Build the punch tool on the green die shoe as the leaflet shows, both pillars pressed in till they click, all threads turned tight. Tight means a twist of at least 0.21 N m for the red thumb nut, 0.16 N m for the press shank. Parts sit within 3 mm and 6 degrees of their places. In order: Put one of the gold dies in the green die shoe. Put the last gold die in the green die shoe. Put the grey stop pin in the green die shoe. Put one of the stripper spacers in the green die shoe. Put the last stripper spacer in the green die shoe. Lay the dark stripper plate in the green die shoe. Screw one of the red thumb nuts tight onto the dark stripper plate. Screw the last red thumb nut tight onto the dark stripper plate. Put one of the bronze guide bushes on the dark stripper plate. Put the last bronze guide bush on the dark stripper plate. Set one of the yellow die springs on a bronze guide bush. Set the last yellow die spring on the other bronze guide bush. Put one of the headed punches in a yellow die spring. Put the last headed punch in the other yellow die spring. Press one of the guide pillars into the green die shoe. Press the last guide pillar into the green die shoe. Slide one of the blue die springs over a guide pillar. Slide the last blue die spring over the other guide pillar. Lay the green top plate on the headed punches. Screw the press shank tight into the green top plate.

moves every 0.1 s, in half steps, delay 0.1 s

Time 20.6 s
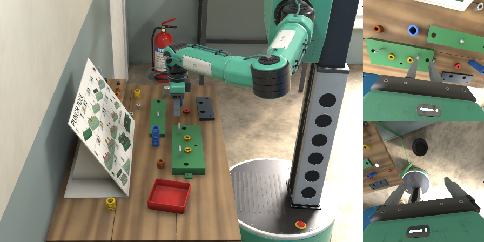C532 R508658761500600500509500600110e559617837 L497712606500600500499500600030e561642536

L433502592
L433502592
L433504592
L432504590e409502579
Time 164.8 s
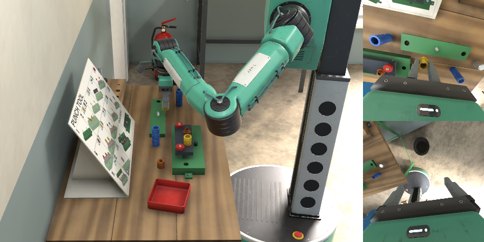C532 R510658754500600499515500599110e565617826 L490717624500600500498500600024e532677545

L552476409
L552478409
L552482412
L546492421
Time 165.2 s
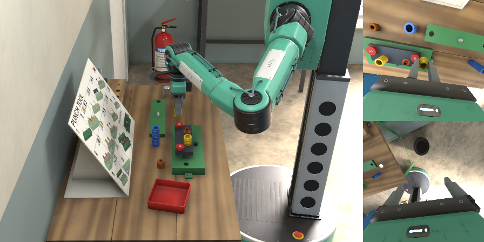C532 R510658754500600500515500599110e565617826 L501713604500600500498500600024e550664528

L540506433
L525516459
L511518482
L505512496
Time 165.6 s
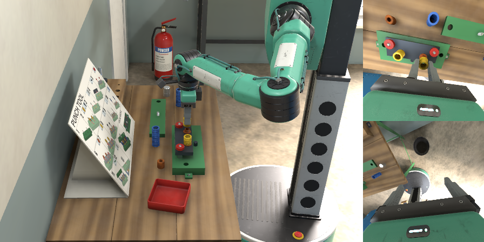C532 R510658754500600500515500599110e565617826 L507714593500600500498500600024e566650520

hold
hold
L503498500
hold
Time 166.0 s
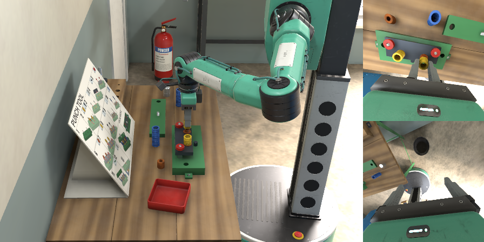C532 R509658754500600500515500599110e565617826 L508716592500600500498500600024e566650520

hold
L501498502
L500498503
hold
L501498502
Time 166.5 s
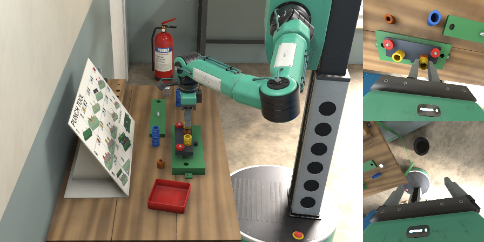C532 R509658754500600500515500599110e565617826 L508716592500600500498500600024e566650520

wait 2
L503504500
L503510500
L503510500
L503510500
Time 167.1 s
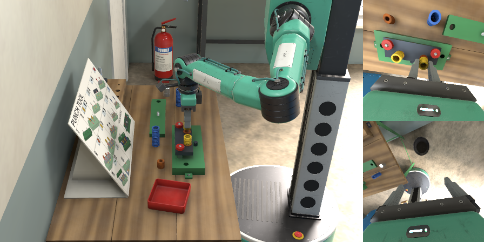C532 R510658754500600500515500599110e565617826 L508717592500600500498500600024e566650520

L503512500
L501512502
L501508502
hold
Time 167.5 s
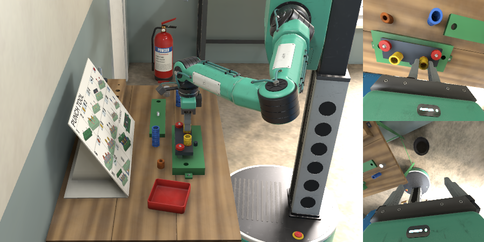C532 R510658754500600500515500599110e565617826 L508720593500600500498500600024e565651520

hold
L503500500500500500512
hold
hold
hold
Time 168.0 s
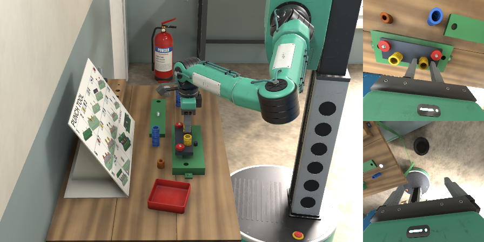C532 R509658754500600500515500599110e565617826 L508720593500600500498500600036e565651520

L501486502500502500500
L501466502500504500500
L495446516500512500500
L484428539500524500500
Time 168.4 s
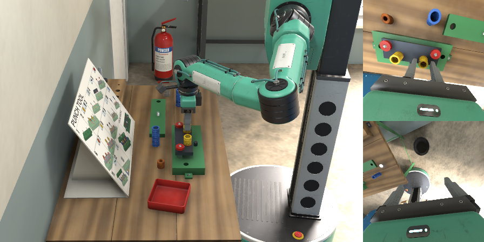C532 R509658754500600500515500599110e565617826 L507717593500600500500500600036e566651520

L470434564500532500504e423552534
L459452585500534500500
L453474597500534500500
L449490600500536500500
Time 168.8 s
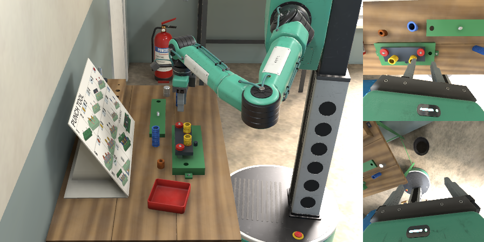C532 R510658754500600500515500599110e565617826 L501705605500600500520500598040e552660527

L449500600500534500500e395540583
L448504598500534500500e403518581
L447508596501534502500e411500581
L446512595501534502500e419496579
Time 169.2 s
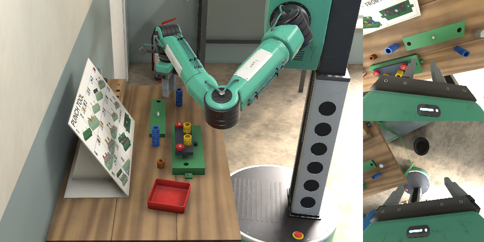C532 R509658754500600500515500599110e565617826 L491704624501600500542500591040e529670544

L440514594501534502500e425502588
L436514592501534502500
L437514589501534502500
L434514586501534502500
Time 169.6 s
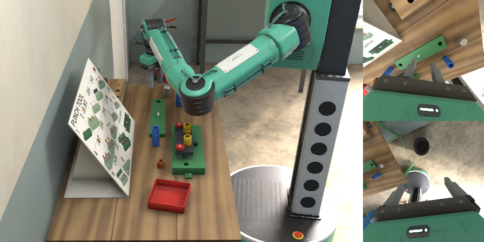C532 R509658754500600500515500599110e565617826 L477707646501600500566500575040e513670562

L429514582501536502500
L424516579501536502500
L416514572501534502500
L410514564501534502500
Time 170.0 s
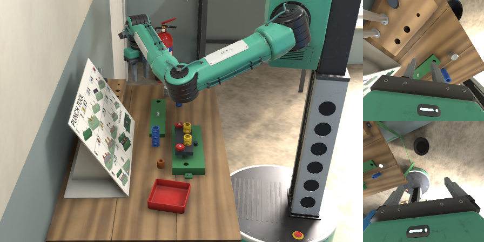C532 R510658754500600500515500599110e565617826 L462710665501600500583500556040e503670582

L405514550501534502500
L398516533502534503500
L400516512502532503500e482474570
L408518491501528502500
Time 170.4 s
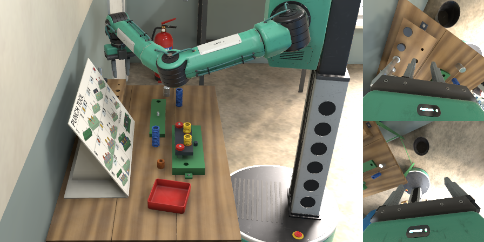C532 R510658754500600500515500599110e565617826 L441714676501600500595499533040e497667601

L429518481501524502500
L461520481501516502500
L485516486501508502500
L497508492
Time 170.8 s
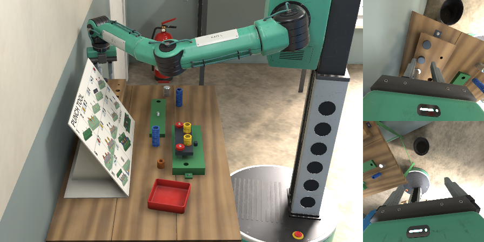C532 R509658754500600500515500599110e565617826 L426718675501600500599499515040e495663610

L499502496
hold
hold
hold
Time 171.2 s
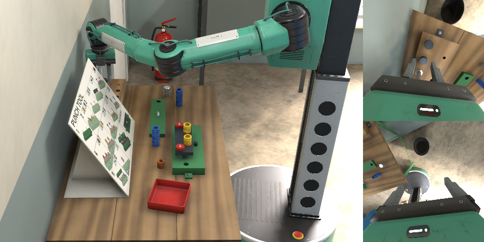C532 R510658754500600499515500599110e565617826 L426719674500600500599500514040e495664611

hold
L504498495
hold
hold
hold
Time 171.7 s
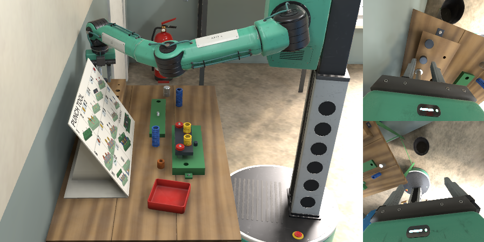C532 R510658754500600499515500599110e565617826 L426719674500600500599500514040e495664610

L502510496
L502522496
L502528496
L502522499
L502512499
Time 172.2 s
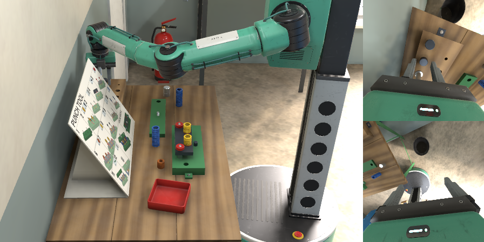C532 R510658754500600499515500599110e565617826 L426722673500600500599500514040e495666610

hold
L503498498
L503498498501500502460
hold
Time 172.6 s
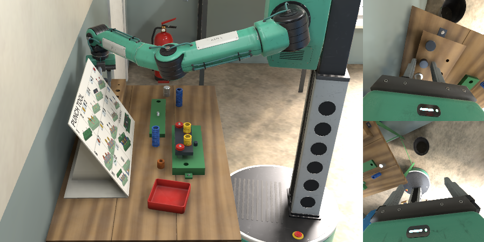C532 R510658754500600499515500599110e565617826 L426725673500600500599500514040e495667611

hold
hold
hold
hold
L502478499
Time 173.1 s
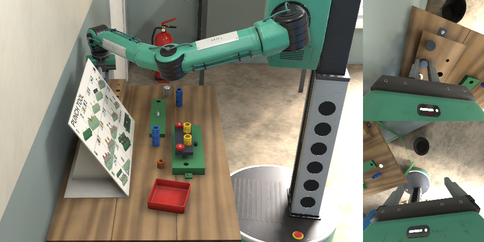C532 R510658754500600499515500599110e565617826 L426725673500600500599500514023e496667610

L502456499
L503436498
L508428497500498500500
L531436492500488500500
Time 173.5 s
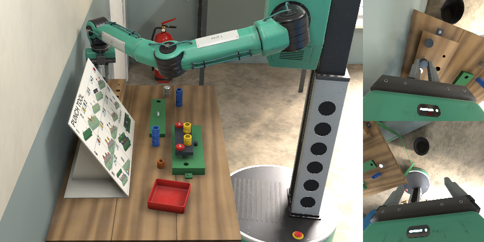C532 R510658754500600499515500599110e565617826 L426716673500600500599500515023e495664609

L557456480500478500500e504492445
L577474460500472500500
L584482443500470497500
L586490429500468497500
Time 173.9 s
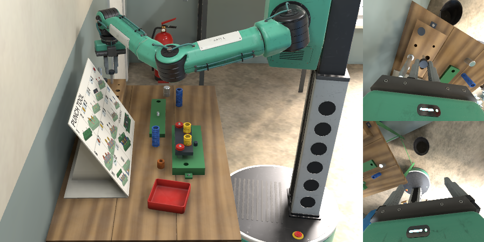C532 R510658754500600499515501599110e565617826 L438707668499600500595501530023e496662597

L583490424500466497500
L579490419499466498500
L575488417499466498500
L573490414499466498500
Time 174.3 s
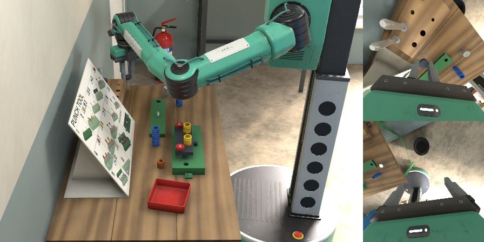C532 R510658754500600499515501599110e565617826 L454705652499600500585501552023e503666577

L569490414502466499500
L569490412502466499500e557492413
L567490413499468498500
L566488411499468498500
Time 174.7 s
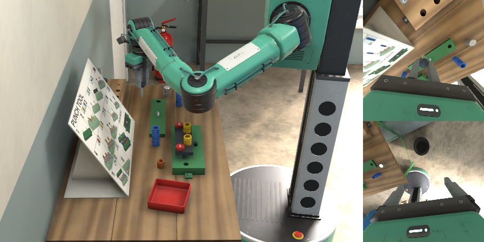C532 R510658754500600499515500599110e565617826 L469703634499600500570500572023e515666557

L566490411499466498500
L563490411500466500500
L562488409500468500500
L562488409502468499500
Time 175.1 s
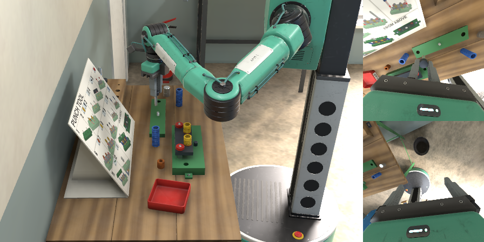C532 R510658754500600499515500599110e565617826 L482701615499600500551501586023e531662540

L562488409500466497500
L561488410499466498500
L558488410500468500500
L559490409500468500500
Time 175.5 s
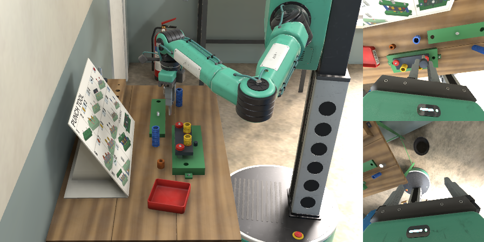C532 R510658754500600500515500599110e565617826 L495699596500600500528500596023e551653526

L559492412500468500500
L552504422499470498500
L541516435499474498500
L526522458500482500500
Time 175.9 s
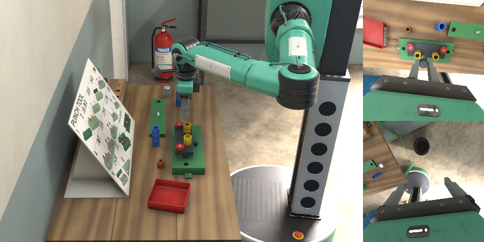C532 R510658754500600500515500599110e565617826 L505699580500600500508500600023e575639518

L513520483500490500500
L505512496
L503504500498498501500
L503498500
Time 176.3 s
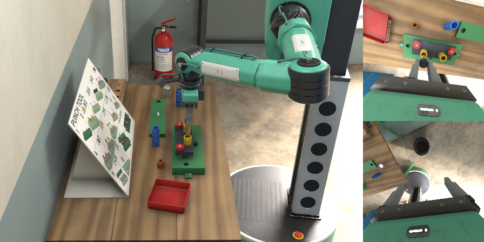C532 R509658754500600500515500599110e565617826 L508703574500600500499500600023e581635517

L503496500500500500500
hold
hold
hold
hold
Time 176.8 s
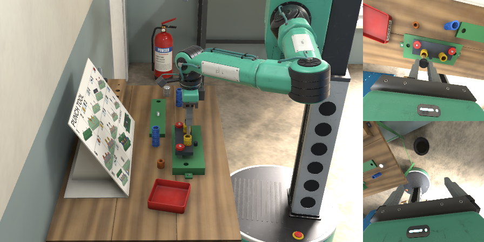C532 R509658754500600500515500599110e565617826 L508703574500600500499500600023e581634517

L502498503
L502498506
hold
hold
hold
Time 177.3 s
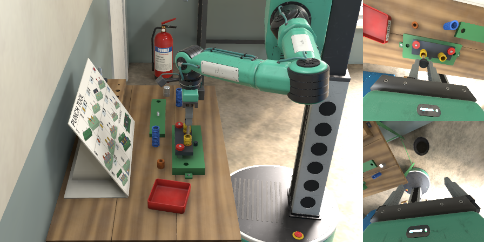C532 R509658754500600500515500599110e565617826 L508703575500600500499500600023e581635517

L503514500
L503528500501500502500
L503530500
L502522499
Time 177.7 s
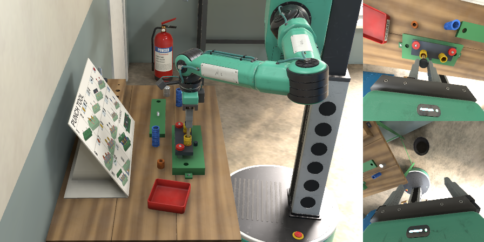C532 R510658754500600500515500599110e565617826 L508706575500600500499500600023e581635517

L503524500
L503526500
L501528502
L501526502
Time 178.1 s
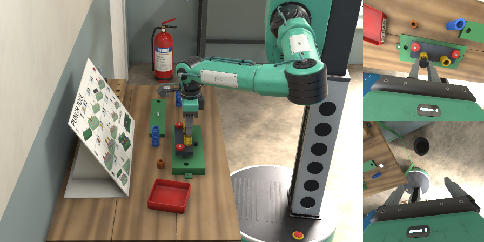C532 R510658754500600500515500599110e565617826 L508712574499600501499499600023e580636517

L503516500
L503504500
hold
hold
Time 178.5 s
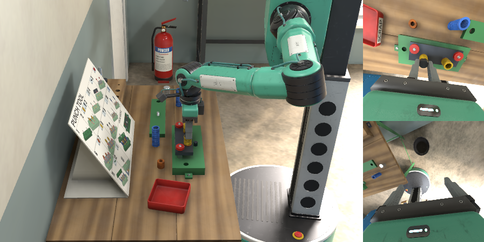C532 R510658754500600500515500599110e565617826 L508716574499600501499499600023e579636517

L501498502498500501511
hold
L503498500500500500500
hold
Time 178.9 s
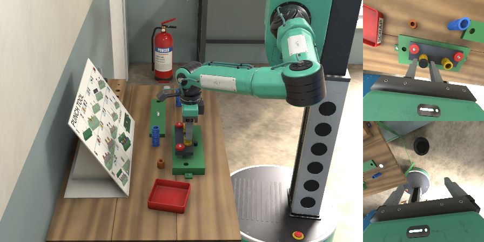C532 R510658754500600500515500599110e565617826 L508716575499600500499500600034e579637517

L502494499
L501478502
L496456508
L481438529
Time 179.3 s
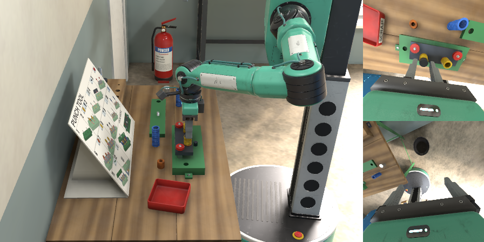C532 R509658754500600500515500599110e565617826 L508713575499600500499500600034e579636517

L465432553500500500507
L448448574
L439470585e387568532
L435488590e379564545
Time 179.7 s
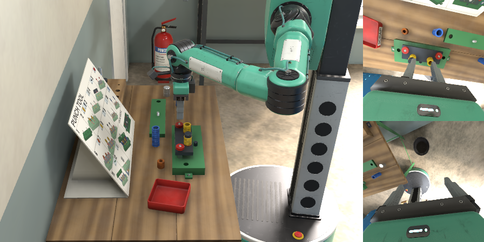C532 R510658754500600500515500599110e565617826 L499702587499600500499500600041e569644519

L435496590e383560554
L436504592
L436508592
L438512591
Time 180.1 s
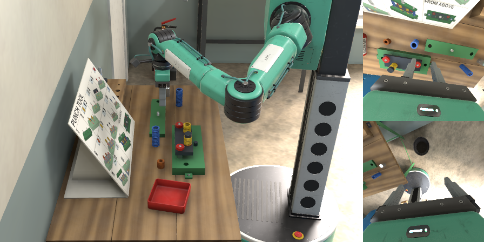C532 R509658754500600500515500599110e565617826 L485701606499600500499500600041e544657530

L436514592
L436516592
L437516589500500500500
L435514588
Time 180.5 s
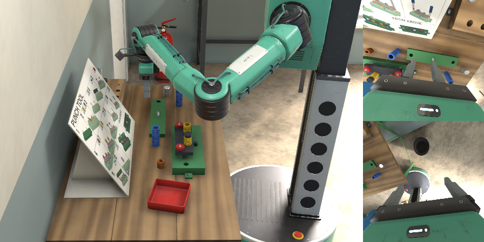C532 R509658754500600500515500599110e565617826 L471705625500600500499500600041e524665547

L437514589
L437516589e439508592
L435514588e444502596
L435514588e449502600
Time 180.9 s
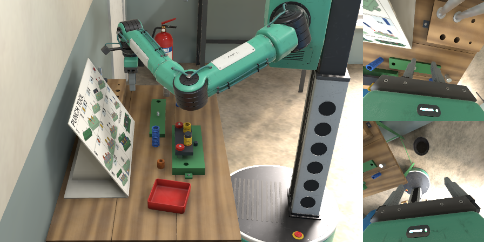C532 R509658754500600500515500599110e565617826 L458708642500600500499500600041e510669566

L435516590e455500603
L435518588
L435514588
L434516589
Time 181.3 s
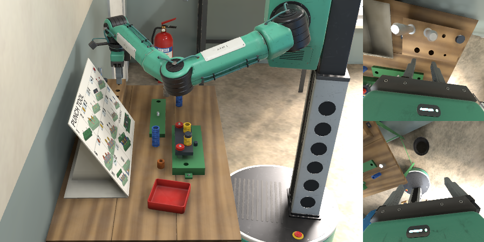C532 R509658754500600500515500599110e565617826 L442712664500600500499500600041e500668587

L434516586
L441516578
L450518567
L467520542501500502500
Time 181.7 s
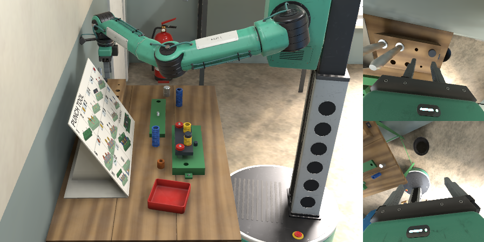C532 R509658754500600500515500599110e565617826 L431715680501600500499501600041e495666613

L481520519
hold
L500502497
hold
